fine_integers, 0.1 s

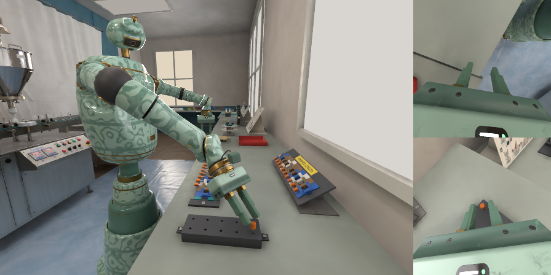R 600 -479 69, 55 -45 -71, -64 -77 -1, 27. L 377 339 119, -1 0 -100, -98 -21 0, 42. Base. Camera 555 -914 365, -14 97 -21, 99 14 -2
59965,-47880,6920,25286,-9171,10522,2745,37662,33942,11931,-24399,19784,110,4153,0,0,0

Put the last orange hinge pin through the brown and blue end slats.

59903,-47878,5695,25292,-9177,10527,2745,37652,33942,11932,-24400,19787,110,4153,-1,9,0
